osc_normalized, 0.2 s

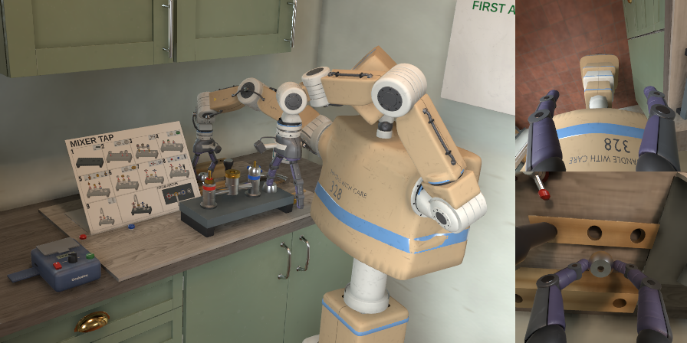R 178 -779 61, 0 -2 -100, 97 25 -1, 35, tips 0 -26 146, 0 25 146. L 284 -33 307, 0 0 -100, 0 -100 0, 126, tips 0 75 146, 0 -74 147. Base. Camera 994 1107 864, -45 -82 -35, -88 47 6

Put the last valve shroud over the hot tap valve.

[-0.019, 0.116, 0.192, -0.048, 0.015, 0.075, 0.68, 0.000, 0.000, 0.000, 0.000, 0.000, 0.000, 0.000, 0.003, 0.000, 0.000, 0.000, 0.000, -1.00, 0.000, 0.000, 0.000, 0.000, 0.000, 0.000, 0.000, 0.000, 0.000]
